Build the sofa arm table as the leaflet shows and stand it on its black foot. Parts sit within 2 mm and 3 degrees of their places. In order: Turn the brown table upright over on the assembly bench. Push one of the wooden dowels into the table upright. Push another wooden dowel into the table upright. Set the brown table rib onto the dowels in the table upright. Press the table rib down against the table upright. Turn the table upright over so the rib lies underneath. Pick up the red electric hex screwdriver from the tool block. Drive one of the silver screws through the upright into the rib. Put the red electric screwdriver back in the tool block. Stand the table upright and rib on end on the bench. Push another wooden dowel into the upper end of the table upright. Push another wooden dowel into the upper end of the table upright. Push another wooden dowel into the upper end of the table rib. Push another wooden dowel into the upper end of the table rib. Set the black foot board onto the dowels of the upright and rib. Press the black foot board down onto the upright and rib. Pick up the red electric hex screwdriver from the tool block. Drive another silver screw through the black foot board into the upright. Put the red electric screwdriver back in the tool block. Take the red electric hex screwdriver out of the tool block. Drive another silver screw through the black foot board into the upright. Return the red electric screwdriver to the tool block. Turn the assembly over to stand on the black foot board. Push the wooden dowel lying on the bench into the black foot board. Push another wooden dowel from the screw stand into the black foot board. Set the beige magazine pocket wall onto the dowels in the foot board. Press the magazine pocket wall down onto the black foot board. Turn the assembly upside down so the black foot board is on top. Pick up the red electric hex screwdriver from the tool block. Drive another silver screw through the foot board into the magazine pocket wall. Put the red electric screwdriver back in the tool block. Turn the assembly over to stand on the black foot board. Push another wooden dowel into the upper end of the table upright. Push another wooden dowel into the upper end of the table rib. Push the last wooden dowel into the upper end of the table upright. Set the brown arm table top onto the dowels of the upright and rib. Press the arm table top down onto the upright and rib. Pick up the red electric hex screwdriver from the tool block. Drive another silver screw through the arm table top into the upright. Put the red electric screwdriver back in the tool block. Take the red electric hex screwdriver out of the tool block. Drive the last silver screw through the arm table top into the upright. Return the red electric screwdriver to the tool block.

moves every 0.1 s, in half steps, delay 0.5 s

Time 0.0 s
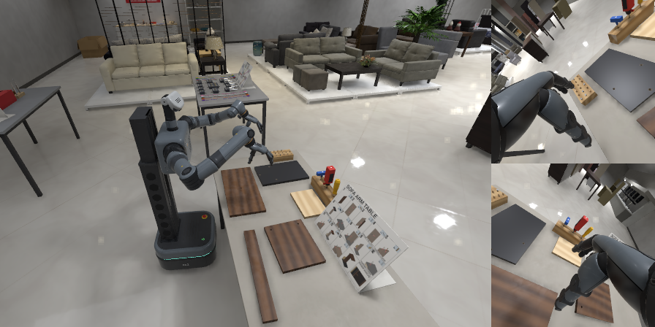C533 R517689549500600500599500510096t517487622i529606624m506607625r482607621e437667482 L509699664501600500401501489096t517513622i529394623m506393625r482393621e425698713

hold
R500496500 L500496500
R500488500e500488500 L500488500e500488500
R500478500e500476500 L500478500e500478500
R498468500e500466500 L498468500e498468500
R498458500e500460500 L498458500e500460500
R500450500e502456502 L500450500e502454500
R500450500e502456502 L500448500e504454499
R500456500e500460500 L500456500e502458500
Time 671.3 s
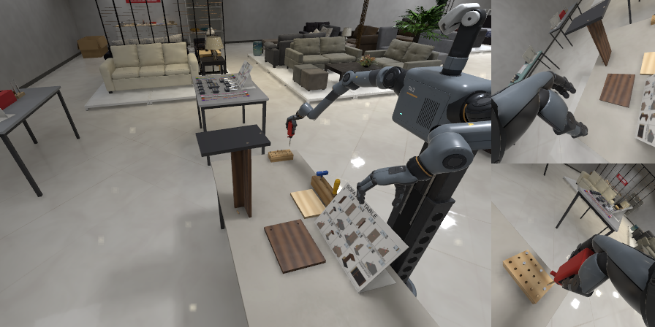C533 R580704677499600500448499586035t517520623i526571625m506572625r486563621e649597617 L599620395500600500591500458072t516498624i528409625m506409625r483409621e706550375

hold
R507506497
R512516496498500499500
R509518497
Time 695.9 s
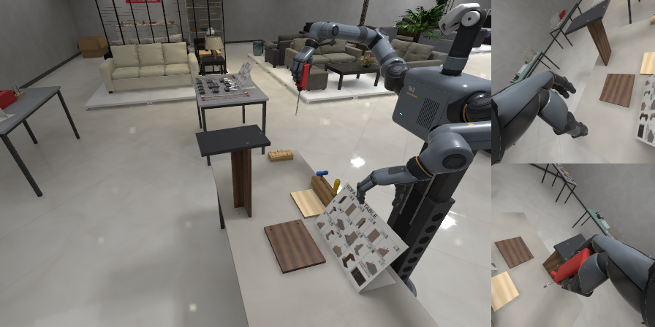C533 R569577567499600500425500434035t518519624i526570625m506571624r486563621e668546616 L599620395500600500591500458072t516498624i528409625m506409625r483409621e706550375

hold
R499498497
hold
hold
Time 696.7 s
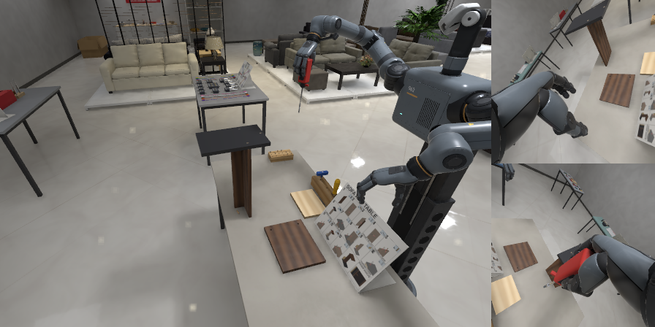C533 R570573562500600500430500429035t518519624i526570625m506571624r486563621e664547617 L599620395500600500591500458072t516498624i528409625m506409625r483409621e706550375

B500500495
B499500489
B499500483
B498500477
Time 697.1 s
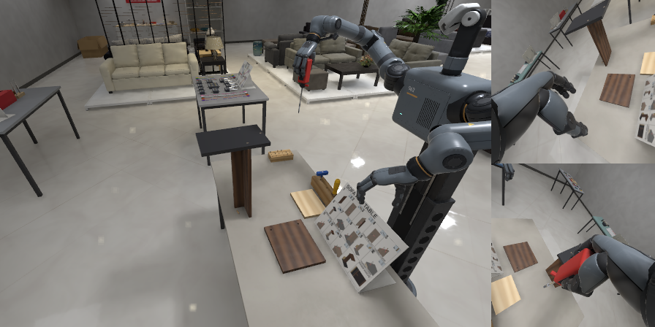C533 R570573562500600500430500429035t517519624i526570625m506571624r486563621e663547617 L599620395500600500591500458072t516498624i528409625m506409625r483409621e706550375

L501498503 B498500472
R503498502 B497500467
R503498502 B497500463
B497500458
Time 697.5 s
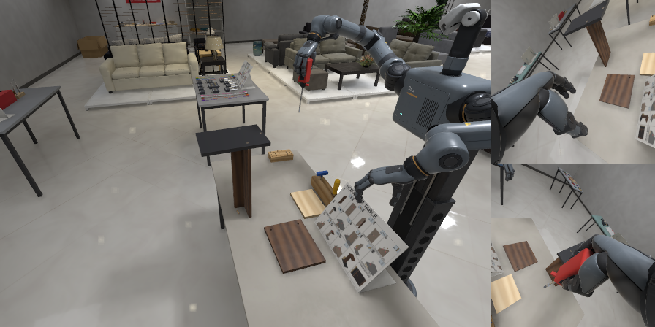C533 R571573564500600500428500430035t516519624i526570625m506571624r486563621e665547617 L597621397500600500590500456072t516498624i528409625m506409625r483409621e704550375

L502500501 B497500454
B496500449
B495500444
B495500440
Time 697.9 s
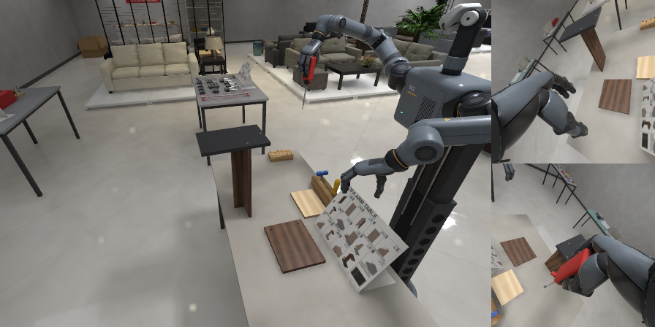C533 R578573576500600500422500437035t516519624i526570625m506571624r486563621e676547620 L589620407500600500586500449072t516498624i528409625m506409625r483409621e695550376

R504496501 L502498501 B495500436
R504496501t508548480 B495500433
B495500430
B495500427
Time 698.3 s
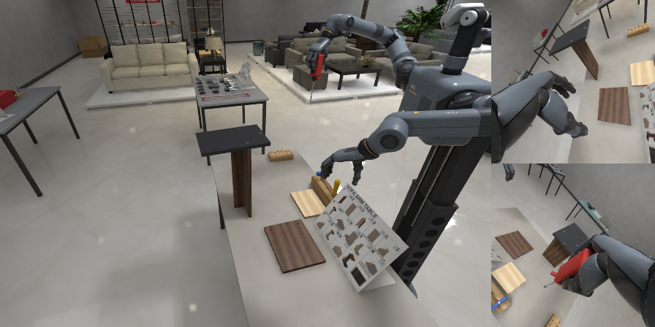C533 R595573596500600500413500451035t516519624i526570625m506571624r486563621e700547623 L577621428500600500576500435072t516498624i528409625m506409625r483409621e674550380

B494500423
L502500500 B493501420
B493501419
L504498500 B494501417
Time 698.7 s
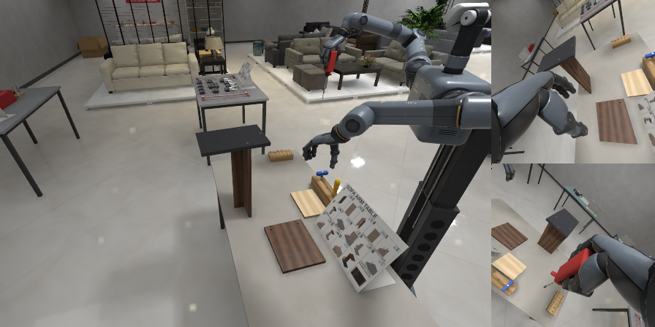C533 R616573614500600500406500467035t517519624i526570625m506571624r486563621e720547623 L568620452500600500563500423072t516498624i528409625m506409625r483409621e658550386

B494501416
B493501415
B493501415
B494501414
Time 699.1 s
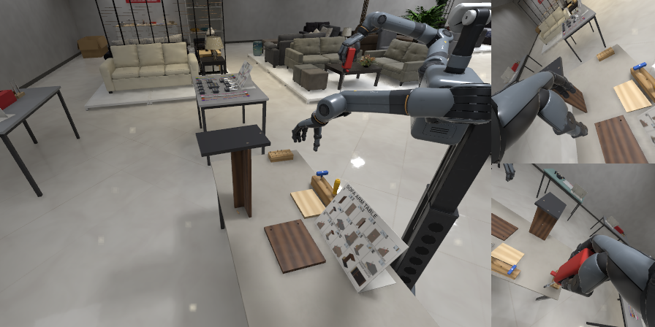C533 R647573632500600500400500490035t517519624i526570625m506571624r486563621e751547616 L563621486500600500544500410072t516498624i528409625m506409625r483409621e636550399

R503496497 B494501414
B493501414
B493501415
B494501416
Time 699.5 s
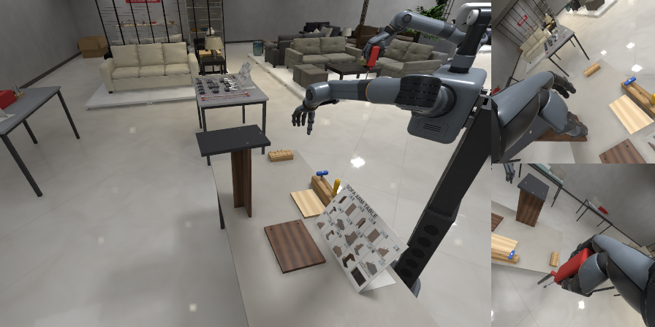C533 R686573643500600500401500516035t517519624i526570625m506571624r486563621e781547600 L567620522500600500519500402072t516498624i528409625m506409625r483409621e615550420

B494501418
B494501420
B494501424
B494501426
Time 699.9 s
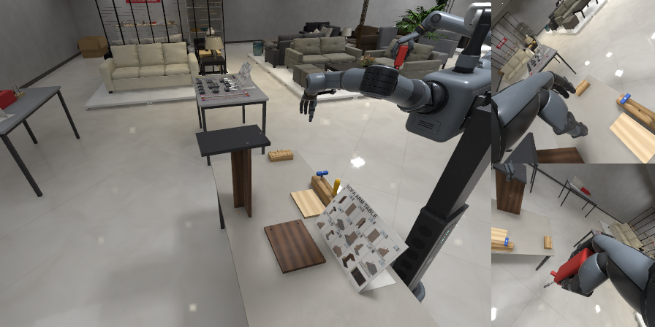C533 R731573642500600500410500544035t517519624i526570625m506571624r486563621e813547570 L583620561500600500490500401072t516498624i528409625m506409625r483409621e598551453

B495501428
B495501430
R498498499 B495501434
B495501439
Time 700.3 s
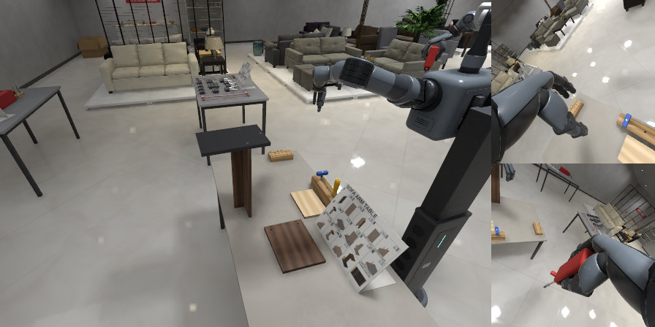C533 R768573631500600500423500564035t517519624i526570625m506571624r486563621e830547542 L604620589500600500466500406072t516498624i528409625m506409625r483409621e593550481

Rt505548480 B496501443
R496496498 L496500498 B496501447
L496500499 B497501451
B497501455
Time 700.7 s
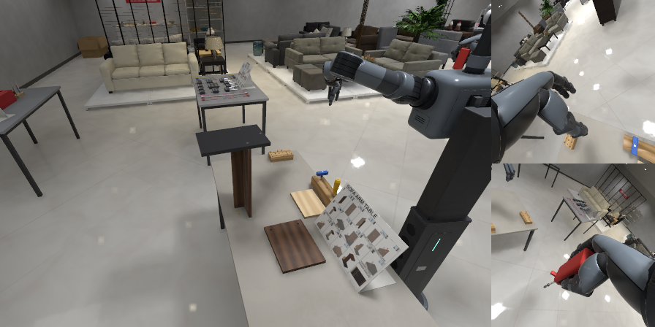C533 R797573615500600500439500579035t517519624i526570625m506571624r486563621e838547514 L628620609500600500446500416072t516498624i528409625m506409625r483409621e593550505

B497501460
L498500500 B497501465
R498498500 B498501471
L496500497 B499501475
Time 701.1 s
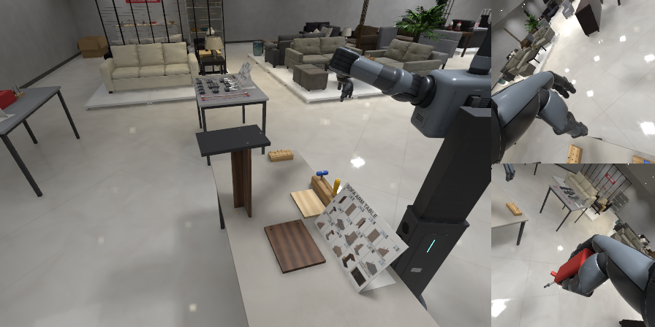C533 R814573600500600500451500587035t516519624i526570625m506571624r486563621e840547497 L646620619500600500435500424072t516498624i528409625m506409625r483409621e596550520

B499501480
B499501485
R496496501t508548480 L498500500 B499501492
hold
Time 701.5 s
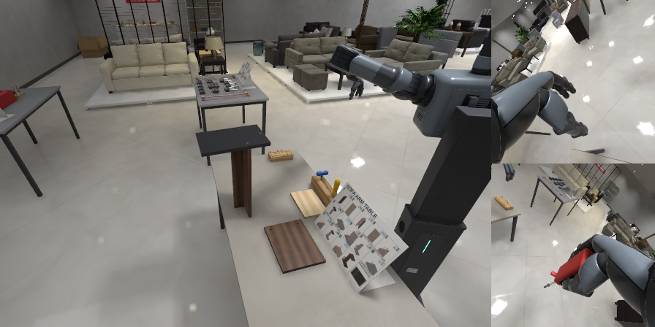C533 R828573585500600500463500593035t516519624i526570625m506571624r486563621e840547477 L664620625500600500425500433072t516498624i528409625m506409625r483409621e602550535

B502501501
B506501503
B510501504
B513501504
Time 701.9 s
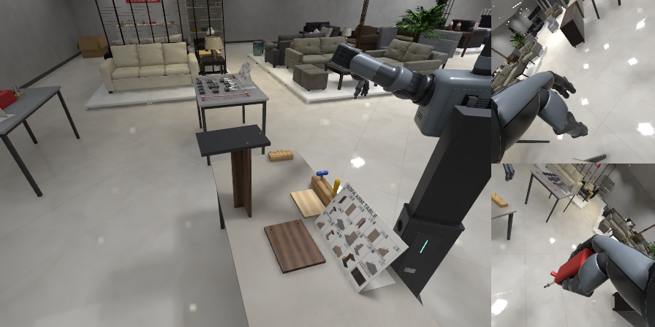C533 R832573580500600500467500595035t516519624i526570625m506571624r486563621e839547472 L670620627500600500422500437072t516498624i528409625m506409625r483409621e604550540

B517501504
B521501505
B524500506
B528500507
